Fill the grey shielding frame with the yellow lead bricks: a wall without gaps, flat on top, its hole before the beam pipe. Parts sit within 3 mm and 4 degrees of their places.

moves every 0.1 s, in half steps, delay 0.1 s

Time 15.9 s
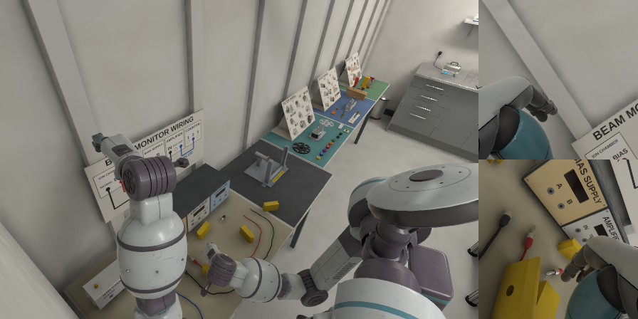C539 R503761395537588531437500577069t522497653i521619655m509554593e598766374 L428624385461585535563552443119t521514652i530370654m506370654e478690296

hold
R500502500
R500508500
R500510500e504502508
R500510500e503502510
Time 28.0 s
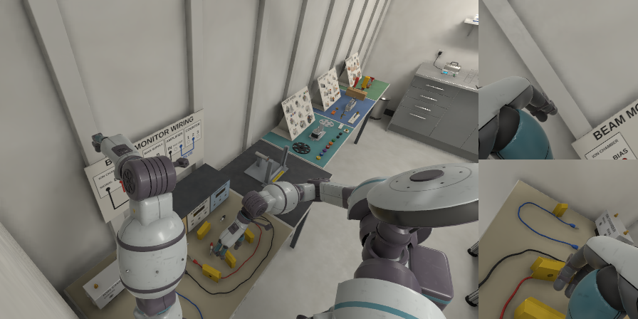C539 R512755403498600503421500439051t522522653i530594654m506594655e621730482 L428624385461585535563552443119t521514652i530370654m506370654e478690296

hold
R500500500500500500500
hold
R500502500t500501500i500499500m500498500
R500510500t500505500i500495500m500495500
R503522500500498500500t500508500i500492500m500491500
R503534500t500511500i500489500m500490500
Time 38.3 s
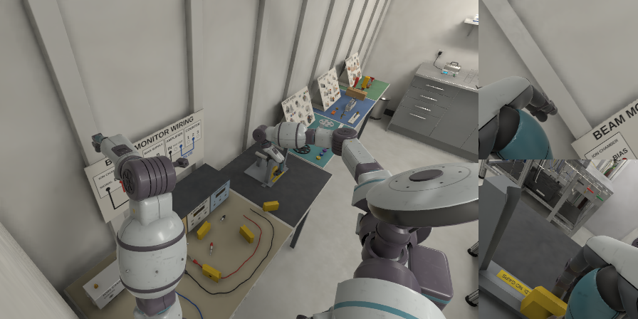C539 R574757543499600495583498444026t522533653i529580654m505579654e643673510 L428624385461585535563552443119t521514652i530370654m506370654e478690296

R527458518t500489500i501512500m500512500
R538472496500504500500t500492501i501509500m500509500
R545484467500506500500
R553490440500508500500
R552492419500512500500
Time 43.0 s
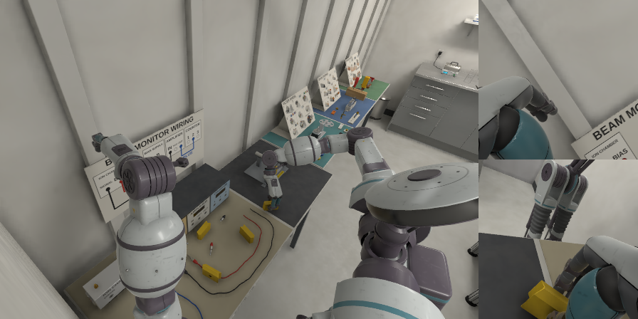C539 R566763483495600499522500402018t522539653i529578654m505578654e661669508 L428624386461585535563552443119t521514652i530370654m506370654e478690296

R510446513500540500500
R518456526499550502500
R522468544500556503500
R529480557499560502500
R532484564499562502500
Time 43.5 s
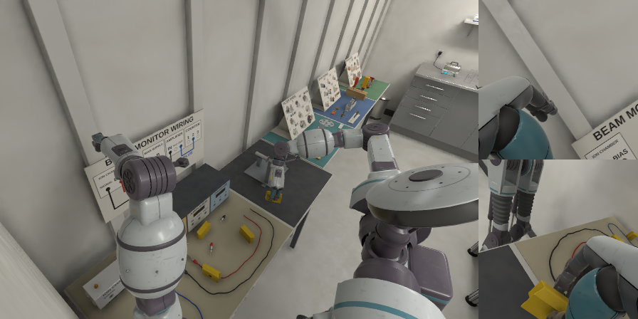C539 R570753490495600502478501402018t522539653i529578654m505578654e675660505 L428624385461585535563552443119t521514652i530370654m506370654e478690296

R532484564502564501500
R533484563502564501500
R533482563500562500500e557466471
R534482564499562502500t503534486i500479492
R533482565500564503500
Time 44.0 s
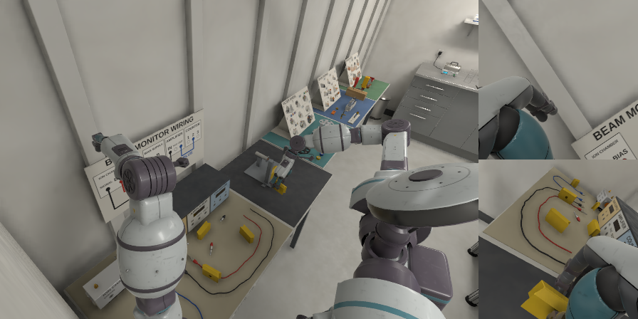C539 R577750506498600504432501427018t522539653i529578654m505578654e691650498 L428624385461585535563552443119t521514652i530370654m506370654e478690296

R534482564502564501500
R533478563503564500500
R533476563502562501500
R534478561502562501500
R534478561502564501500
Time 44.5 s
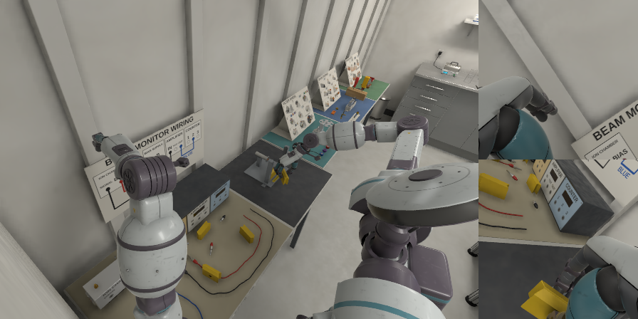C539 R587747525501600504401501484018t522539653i529578654m505578654e702640491 L428624385461585535563552443119t521514652i530370654m506370654e478690296

R531478561502562501500
R522478560503556500500e499458492
R512480557503552500500e487468500
R496484558503546500500
R478488559503540500500
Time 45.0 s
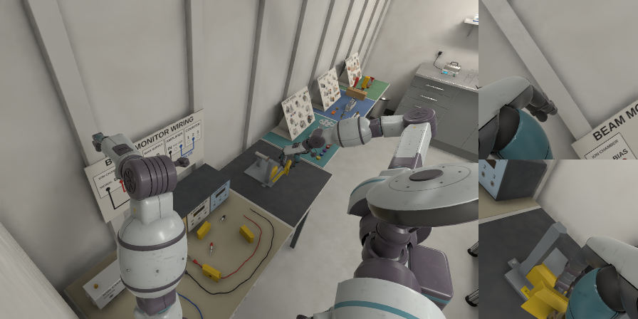C539 R593743542504600503407502537018t522539653i529578654m505578654e703629488 L428624385461585535563552443119t521514652i530370654m506370654e478690296

R461490561502532501500
R453494562503526500500
R463498552503516500500
R481500538503508500500t502534487m501487495
R497498523503504500500
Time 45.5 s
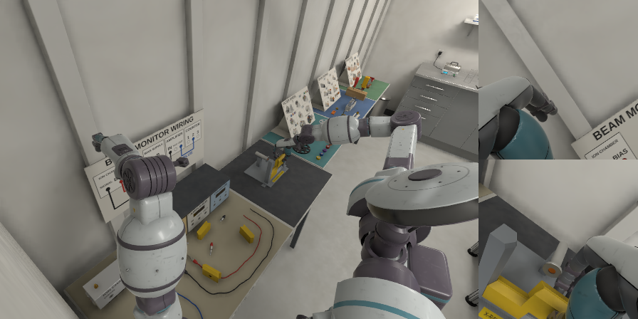C539 R584744556505600502419503558018t522539653i529578654m505578654e695637495 L428624386461585535563552443119t521514652i530370654m506370654e478690296

hold
hold
hold
hold
hold
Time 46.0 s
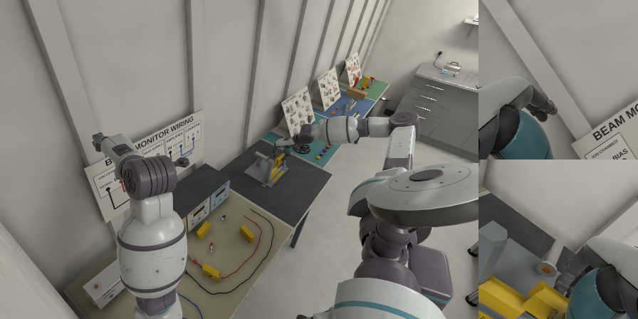C539 R584745558505600503419502559018t521539653i529578654m505578655e694639495 L428624385461585535563552443119t521514652i530370654m506370654e478690296

R500492500
R500488500
R500488497
hold
hold
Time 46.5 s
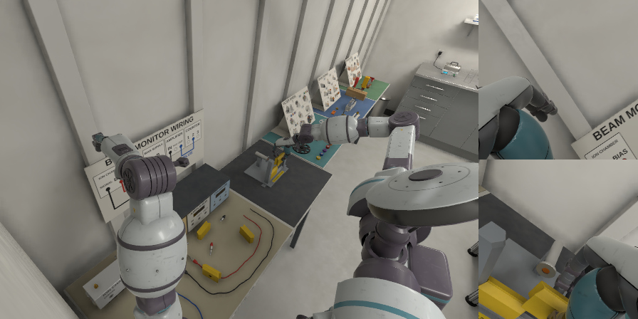C539 R584744559505600503419502559018t521539653i529578654m505578655e694639495 L428624385461585535563552443119t521514652i530370654m506370654e478690296

hold
R500492500
R503494502
R506496502502498501500
R508498503
R506498505
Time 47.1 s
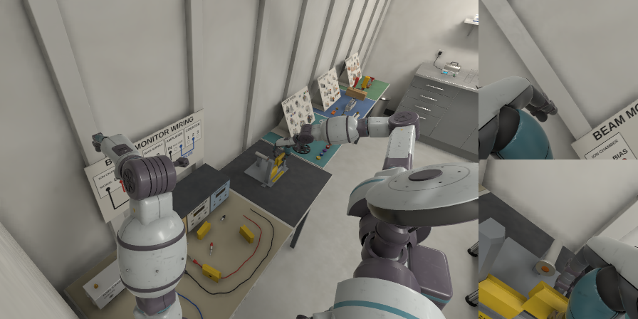C539 R584745559505600503419502558018t521539653i529578654m505578655e694638495 L428624386461585535563552443119t521514652i530370654m506370654e478690296

R505498504
R503498502500498500500
R504500501
R504502501502500501500
R502502501
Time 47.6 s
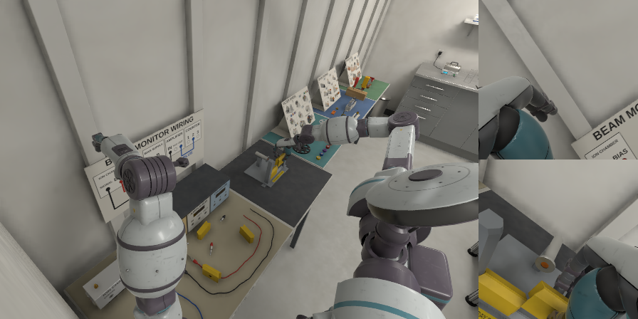C539 R586747560504600504418501558018t521539653i529578654m505578655e694639496 L428624385461585535563552443119t521514652i530370654m506370654e478690296

R500502500
R500502500
R502504501
R502502501
R500502500
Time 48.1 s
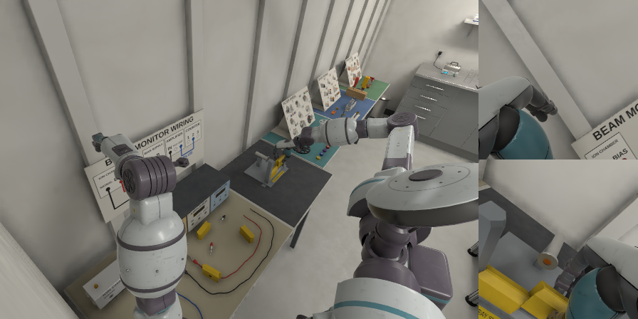C539 R586750560504600504418501558018t522539653i529578654m505578655e693640496 L428624385461585535563552443119t521514652i530370654m506370654e478690296

R500502500t501534486m501487494
R500504500
R500504500
R500504500
R500504500
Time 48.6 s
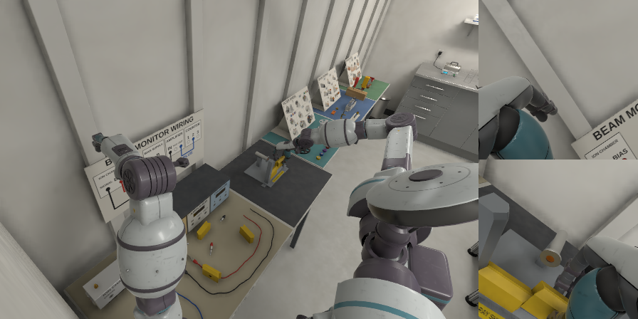C539 R586752560504600504418501558018t521539653i529578654m505578654e693641497 L428624385461585535563552443119t521514652i530370654m506370654e478690296

R500504500
R500504500
R500504500
R500504500
R500504500
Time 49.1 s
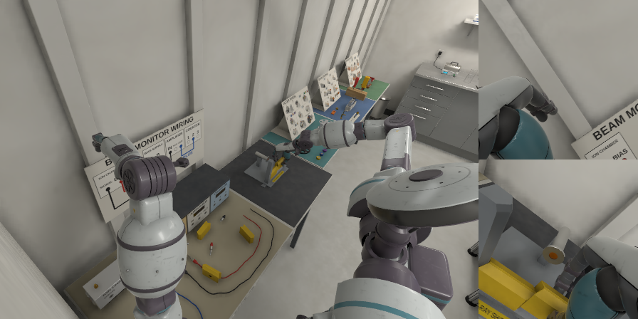C539 R586755560504600504418501558018t521539653i529578654m505578654e692642497 L428624385461585535563552443119t521514652i530370654m506370654e478690296

R500504500
R500504500
R500504500
R500504500
R500504500
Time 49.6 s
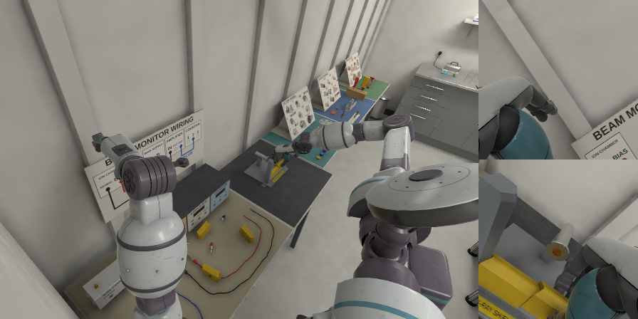C539 R586758560504600504418501558018t521539653i529578654m505578654e691643498 L428624385461585535563552443119t521514652i530370654m506370654e478690296

R500504500
R500504500
R500502500
hold
hold
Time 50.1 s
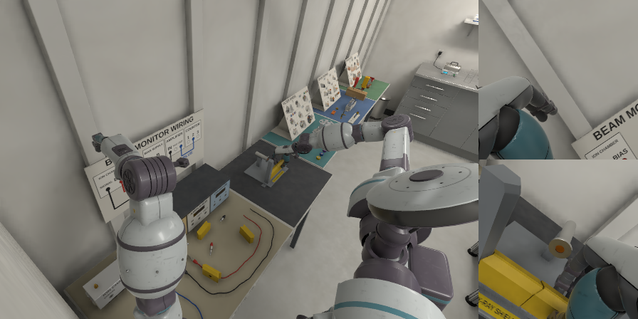C539 R586760560504600504418501558018t521539653i529578654m505578654e690644498 L428624385461585535563552443119t521514652i530370654m506370654e478690296

hold
Rt500532488i500481493
R500504500t500516495i500491497m501494497
R500502500t501500500i500500501m500499500
R500500500t500499500i500501500m500501500
hold
R500498500t500500499i500501499m500501499
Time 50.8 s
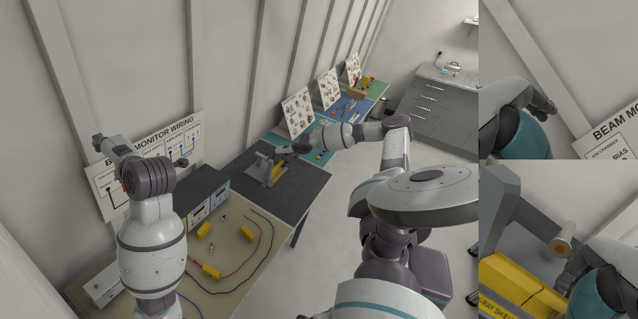C539 R586760560504600504418501558022t521536653i529579654m505579655e690644498 L428624385461585535563552443119t521514652i530370654m506370654e478690296

Ri500502500m500502500
Rt500496500i500506500m500506500
R500498500t500490500i500510500m500508500
Rt500487500i501512500m501510500
Rt500488500i501512501m501510500
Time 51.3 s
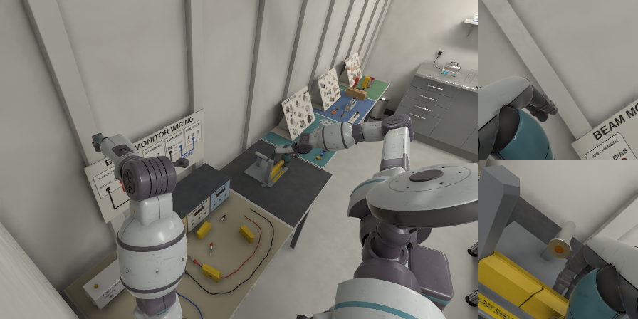C539 R586760561504600504418501558036t521530653i529587654m505586654e690644498 L428624385461585535563552443119t521514652i530370654m506370654e478690296

R500498500t500494500i501507501
R500480500i500502500
R500456497i500499500
R494424491
R489402482i500499500e527468481
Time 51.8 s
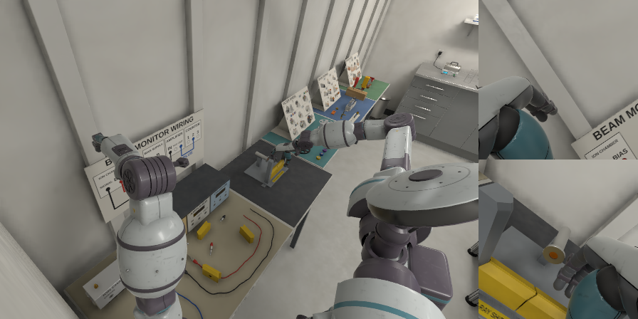C539 R586753560504600504418501558052t521522653i530595654m506594654e692642497 L428624385461585535563552443119t521514652i530370654m506370654e478690296

R489402472e529468479
R496418462e527466478
R512446438e532458471
R525476414
R528490393497502500500
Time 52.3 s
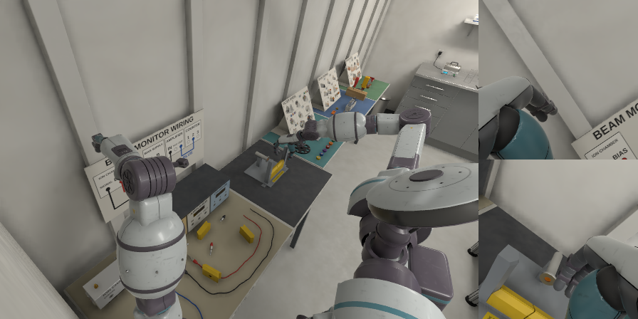C539 R586732548504600505418500558052t521522653i530594654m506594654e700632491 L428625385461585535563552443119t521514652i530370654m506370654e478690296

R519494382497504500500
R488494383497504500500
R455494391497504500500e501526506
R431498400497506500500
R421498405498506499500
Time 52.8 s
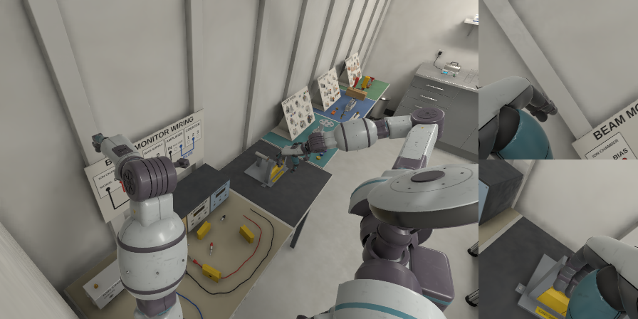C539 R583730518503600504421500561052t521522653i530594654m506594654e707627485 L428624385461585535563552443119t521514652i530370654m506370654e478690296

R417496407500506500500
R419494406499506502500
R420494404499506502500
R420492404500506500500
R419494406500506500500
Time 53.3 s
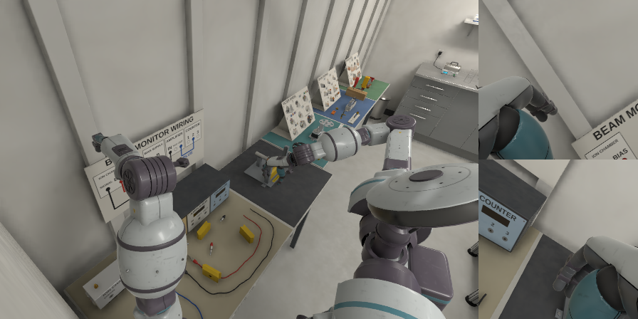C539 R561729492503600503425500566052t521522653i530594654m506594654e692644497 L428624385461585535563552443119t521514652i530370654m506370654e478690296

R417496407498506499500
R419496406498506499500
R419496406500506500500e358594528
R420494404500506500500e348588515
R420492404500506500500e340586502
